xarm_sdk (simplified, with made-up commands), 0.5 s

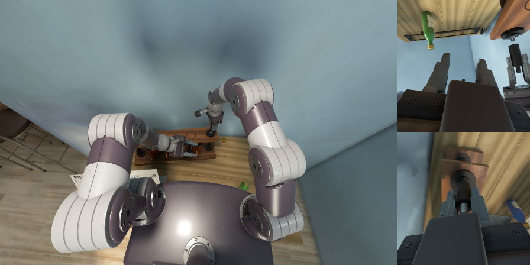R 493 -26 304, 0 0 -100, -87 -48 0, 26. L 334 63 309, 19 -75 -64, 96 0 29, 46. Base. Camera 12 8 974, 54 5 -84, 9 -100 0
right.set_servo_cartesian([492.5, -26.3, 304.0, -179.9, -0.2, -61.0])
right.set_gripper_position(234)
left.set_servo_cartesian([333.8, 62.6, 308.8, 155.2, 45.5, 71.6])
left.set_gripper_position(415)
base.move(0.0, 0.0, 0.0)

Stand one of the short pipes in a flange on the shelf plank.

right.set_servo_cartesian([490.5, -21.6, 292.4, -180.1, -0.6, -61.0])
right.set_gripper_position(120)
left.set_servo_cartesian([333.7, 62.5, 308.8, 155.1, 45.5, 71.5])
base.move(0.2, 0.1, 0.0)
